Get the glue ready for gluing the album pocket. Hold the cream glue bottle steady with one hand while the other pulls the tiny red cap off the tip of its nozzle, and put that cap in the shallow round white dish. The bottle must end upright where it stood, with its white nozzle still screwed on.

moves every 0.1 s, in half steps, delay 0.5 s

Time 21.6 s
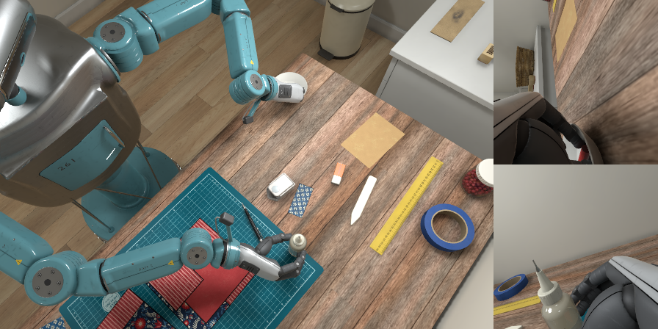C564 R516694287574546549555500416030t515523625i521568626m504567625e395669270 L520706402507579561401500512009t515470624i515436625m506456574e476649444

hold
Li500499500
hold
hold
Rt501514497i500491498m500497499 Lt500495500i501506500
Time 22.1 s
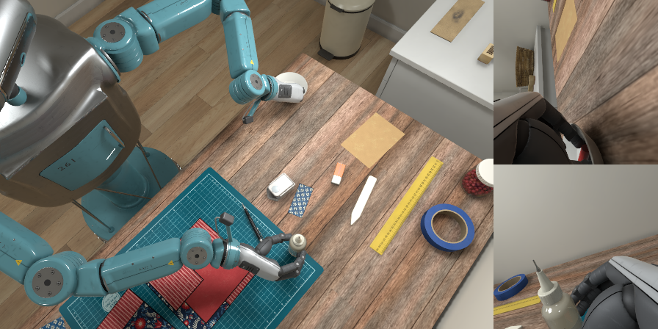C564 R516693287574546549555500416030t515523625i520568626m504567625e395669270 L520706402507579561401500512009t515471624i515436626m506456574e476649444

Rt501500500i500499500m500499500
Rt500499500i500501500m500501500 Li501507499
Rt500499500i500501500m500502500 Lt500496500i501508499
Rt500499500i500502500m500502500 Lt500496500
Rt500498500i500502500m500503500 Lt500501500i500501500
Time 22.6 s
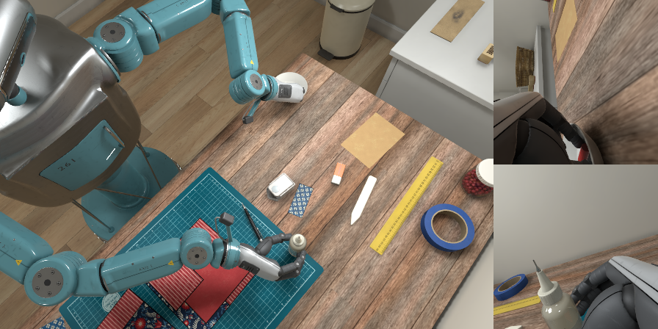C564 R516693287574546549555500416030t515523625i520568626m504567625e395669270 L520706402507579561401500512010t515471624i515436626m506456574e476649444

Rt500493499i500508499m500508500 Lt500497499i500504498m500500499
Rt500491499i500511499m500512500 Lm500500497
Lt501495499i501505499
Lm500500497
Rt500499500 Lm500500497
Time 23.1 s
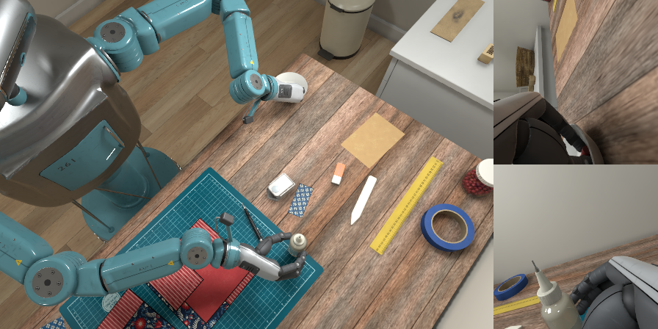C564 R516694287574546549555500416035t515520625i521571626m504570625e395669270 L520706402507579561401500512001t515465625i516442626m506456574e476649444

Lm500500497
hold
hold
R485498491 L500496500
R469492479 L500490500
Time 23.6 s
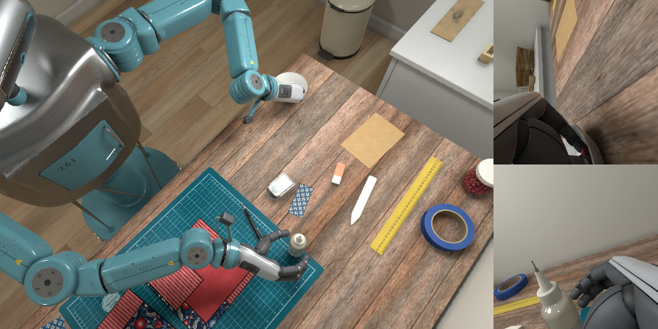C564 R516693287574546549555500416056t515511624i521582625m504582625e395669270 L520706402507579561401500512000t515465624i516443626m506456571e476649444

R451482467 L500484500
R442470462 L500480500
R442458462e447478438 L500478500
R448448466e455468446 L500480500
R459450476e465468459 L501482502
R473458483 L500484500
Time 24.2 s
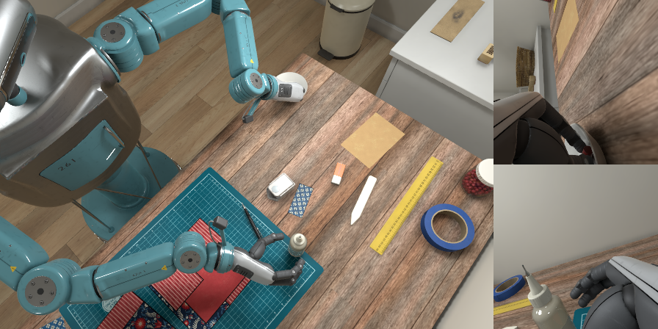C564 R511692284574546549555500416056t515511624i521583625m504582625e393670266 L520705402507579561401500512000t515465624i516444626m506456569e476649445

R487474490 L500490500
hold
hold
hold
L501498506486500502500
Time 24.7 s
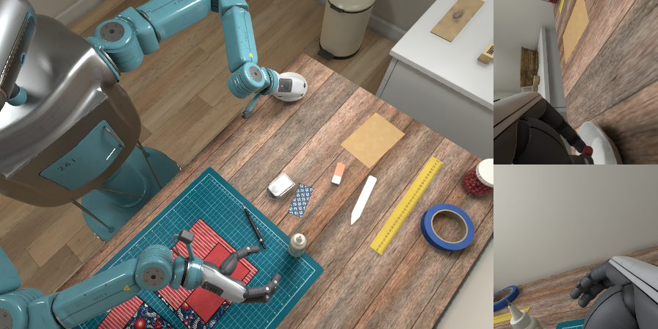C564 R498681275574546549555500416056t515511624i521583625m504582625e380665251 L520699402507579561401500512000t515465624i516444626m506456569e475648446

L501494513468500503500
L500494515462500503500
L500494515463500505500
L502496514463500505500
L502496514461500506500
L502498514461500506500
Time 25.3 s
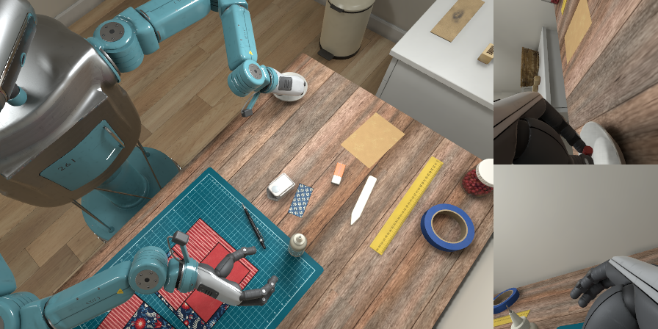C564 R497679274574546549555500416056t515511624i521583625m504582625e379663250 L520699402507581558401500512000t516465624i516444626m506456569e474647447

L500498515462500503500
L499500513462500503500
L501500513463500505500e452510525
L501502513463500505500
L501502513463500505500
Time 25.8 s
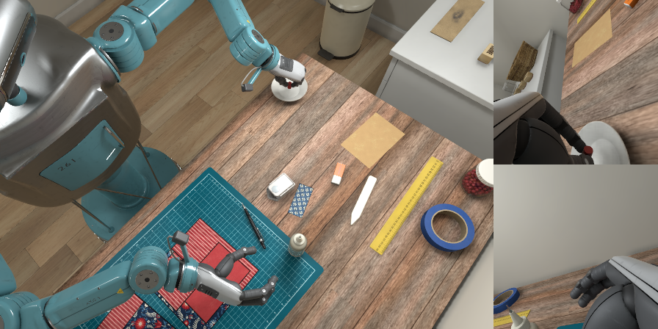C564 R497679274574546549555500417056t515511624i521583625m504582625e379663250 L520698405503596527401500512000t516465624i516444626m506456569e460645460

L501502513463500505500
L500504511463500505500
L500506511463500505500
L500506511462500503500
L500506511462500503500e475526507
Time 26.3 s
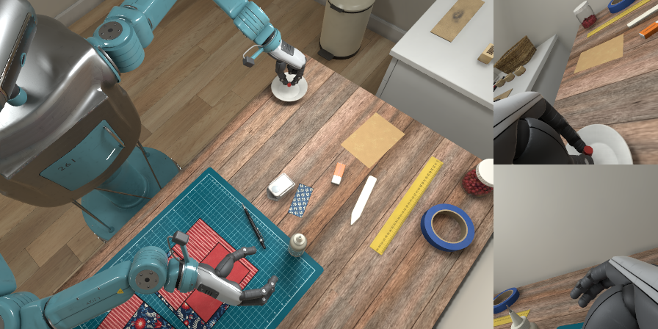C564 R497679274574546549555500416056t515511624i521583625m504582625e379663250 L520698407499600493401500512000t516465624i516444626m506456569e447646467

L500508511463500505500e480534504
L501510508463500505500e483540501
L501510508463500505500
L501510506463500505500
L501510506465500504500
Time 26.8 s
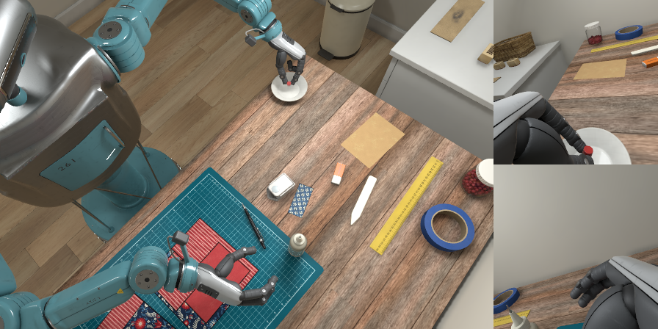C564 R497679274574546549555500416056t515511624i521583625m504582625e379663250 L520699409495591460401500512000t516465624i516444626m506456569e438648471

L501516506473500503500
L501518502484500503500
L500512500
hold
L498502501500500500500
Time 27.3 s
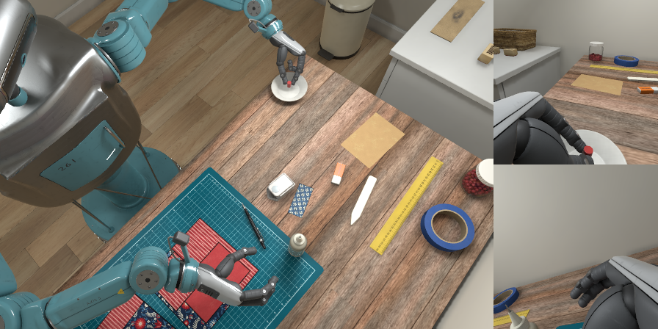C564 R497679274574546549555500416056t515511624i521583625m504582625e379663250 L521700410491572431401500512000t516465624i516444626m506456569e433659471

hold
hold
L500502500
L500506500
L500508500
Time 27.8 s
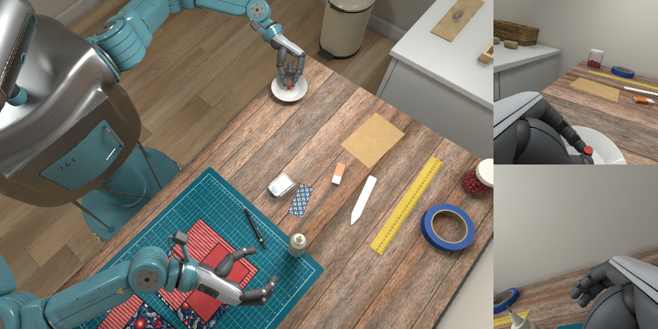C564 R497679274574546549555500416056t515511624i521583625m504582625e379663250 L521703410490562422401500512000t516465624i516444626m506456569e432667469

L500508500
L500506500
L500506500
hold
L500504500
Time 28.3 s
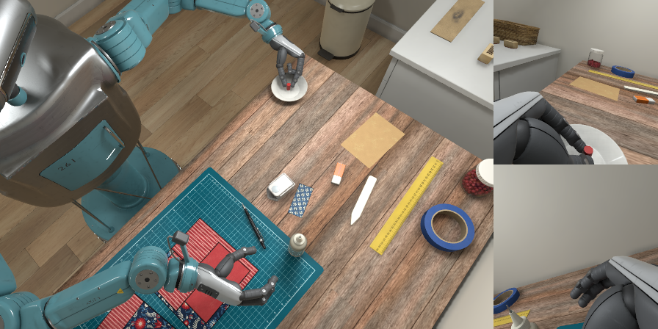C564 R497679274574546549555500416056t515511624i521583625m504582625e379663250 L520704410490562422401500512000t516465624i516444626m506456569e432667469

hold
hold
hold
Lt500498499i500502499
Lt500501500i500499500
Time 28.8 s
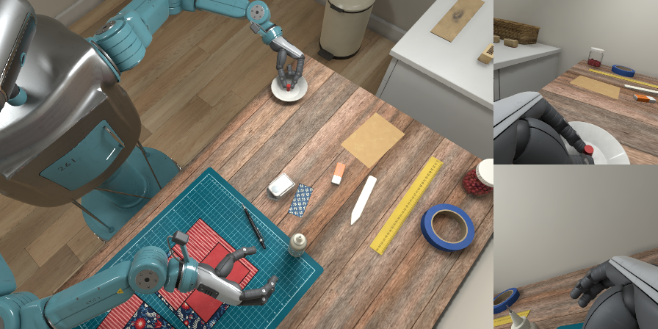C564 R497679274574546549555500416056t515511624i521583625m504582625e379663250 L520705410490562422401500512000t516465624i516444626m506456569e432668469

hold
Lt500502500i500498500
Lt500502500i500498500
Lt500503500i499497500
Lt500508500i499490500m500500502
Li499490500
Lt499505500m500500502
Lm500500503
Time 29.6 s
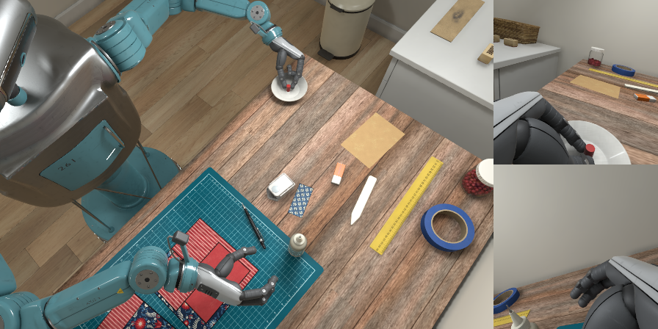C564 R497679274574546549555500416056t515511624i521583625m504582625e379663250 L520705410490562422401500512001t516466624i516443626m506456569e432668469

Lm500500503
Lm500500504
L502494506m500500504
L503480512
L502462521m500499501
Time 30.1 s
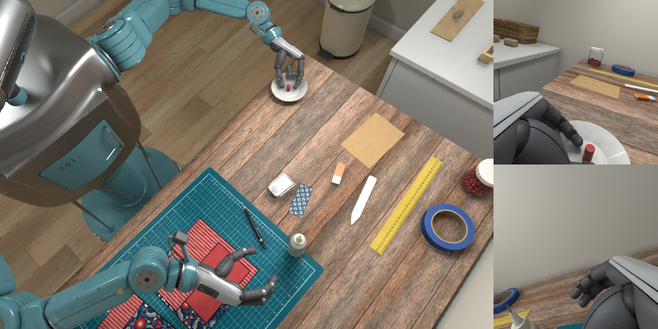C564 R497679274574546549555500416056t515511624i521583625m504582625e379663250 L520705410490562422401500512014t516474624i515433626m506456570e432668469

L505442531m500500499
L504430535
L504426535
L504432529
L504444524
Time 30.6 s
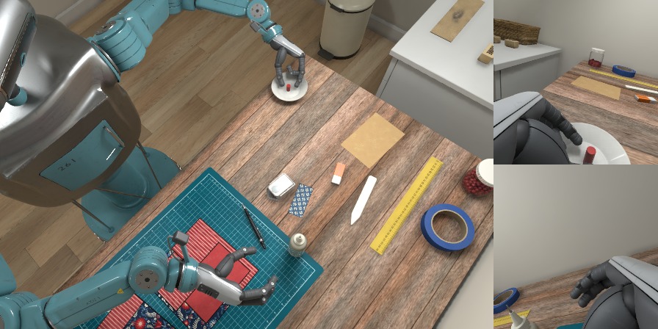C564 R497679274574546549555500416056t515511624i521583625m504582625e379663250 L521704412490562422401500512015t515475624i515431626m506457576e432667469

L503462516
L501482506
hold
hold
hold
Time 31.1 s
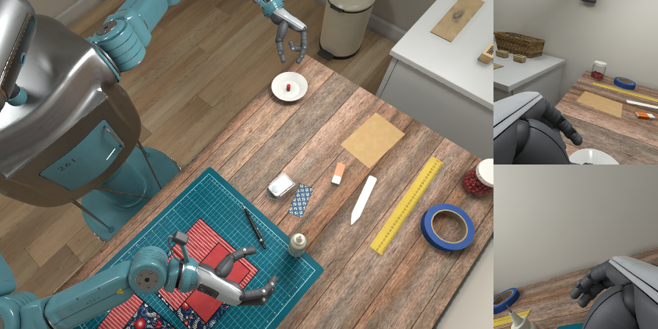C564 R497679274574546549555500416056t515511624i521583625m504582625e379663250 L522686420491562422401500512015t515474624i515432626m507457575e431661471

hold
hold
hold
hold
hold
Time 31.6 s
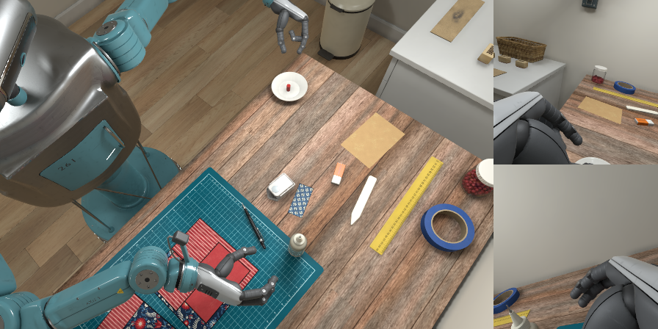C564 R497679274574546549555500416056t515511624i521583625m504582625e379663250 L522681422490562422401500512015t515474624i515432626m507457575e431660471

hold
hold
hold
hold
hold
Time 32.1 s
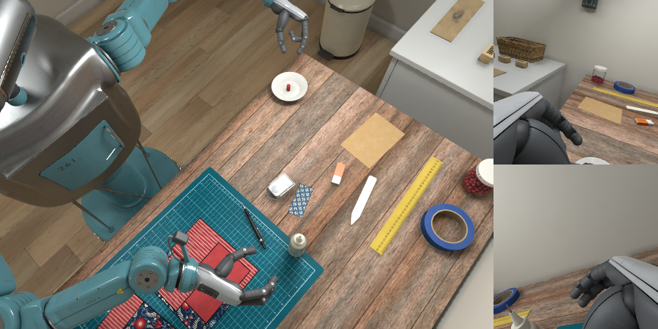C564 R497679274574546549555500416056t515511624i521583625m504582625e379663250 L522681422490562422401500512015t515474624i515432626m507457575e431660471

done
